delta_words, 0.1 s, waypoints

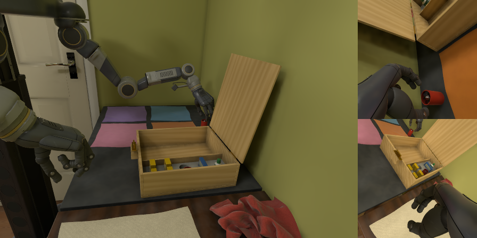R -218 286 345, 0 100 0, 76 0 65, 23, tips 16 28 125, 24 66 125, 7 66 125, -10 41 66, -21 39 59. L 149 392 943, 25 96 14, -51 0 86, 46, tips 15 -17 124, 23 -77 125, 7 -78 125, -10 -40 66, -22 -39 60. Base. Camera 469, 2 40 92, 100 -5 0

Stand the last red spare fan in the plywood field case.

R right 0 tipaway 0 open 1t500500500i501500501r500500500l500500500 L right 3 down 14 ccw 1 open 1t500500500i500500500m500500500l500499499 B500500500
